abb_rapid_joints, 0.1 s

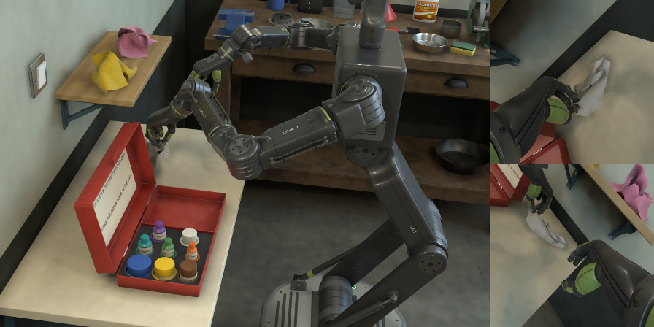R joints 55 57 -54 119 -128 63 -148, 504 -184 993, 16 7 -98, 89 42 18, 40, tips 15 19 124, 24 75 126, 6 74 125, -10 40 66, -21 39 59. L joints 67 23 -68 89 38 -77 53, 585 57 941, 1 0 -100, -99 13 -1, 0, tips 19 -45 122, 25 -58 125, 5 -52 122, -10 -43 56, -22 -42 51. Torso joints 441. Base. Camera 212 1746 1965, 6 -84 -53, -99 -10 5
T_ROB_R: MoveAbsJ [55.1,56.5,-53.5,118.7,-127.5,62.9,-148.3], vmax, fine, tool0;
T_ROB_R: g_MoveTo 40.3;
T_ROB_R: Set_thumb [15.0,19.2,124.2];
T_ROB_R: Set_index [23.7,74.7,125.6];
T_ROB_R: Set_middle [6.2,74.3,125.1];
T_ROB_R: Set_ring [-9.9,40.2,66.4];
T_ROB_R: Set_little [-20.9,39.1,59.4];
T_ROB_L: MoveAbsJ [66.7,23.4,-68.2,89.5,38.5,-77.4,52.6], vmax, fine, tool0;
T_ROB_L: g_MoveTo 0.0;
T_ROB_L: Set_thumb [19.1,-44.9,121.5];
T_ROB_L: Set_index [25.5,-58.4,124.9];
T_ROB_L: Set_middle [4.9,-51.7,122.0];
T_ROB_L: Set_ring [-10.1,-43.1,56.0];
T_ROB_L: Set_little [-21.8,-41.6,51.3];
Set_torso [440.7];
Set_base [0.0,0.0,0.0];

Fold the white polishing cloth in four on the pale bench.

T_ROB_R: MoveAbsJ [55.1,56.5,-53.6,118.7,-127.6,62.8,-148.2], vmax, fine, tool0;
T_ROB_R: g_MoveTo 40.4;
T_ROB_R: Set_thumb [15.2,19.1,124.2];
T_ROB_R: Set_index [23.7,75.0,125.6];
T_ROB_R: Set_middle [6.1,74.2,125.2];
T_ROB_R: Set_ring [-10.0,40.3,66.6];
T_ROB_R: Set_little [-20.6,39.1,60.0];
T_ROB_L: MoveAbsJ [68.4,25.0,-67.1,95.4,40.5,-82.5,54.3], vmax, fine, tool0;
T_ROB_L: Set_thumb [19.4,-69.6,108.2];
T_ROB_L: Set_index [21.0,-41.6,117.8];
T_ROB_L: Set_middle [5.0,-43.8,117.7];
T_ROB_L: Set_ring [-10.0,-42.7,55.9];
T_ROB_L: Set_little [-21.1,-40.8,51.9];
Set_base [0.1,0.2,0.0];
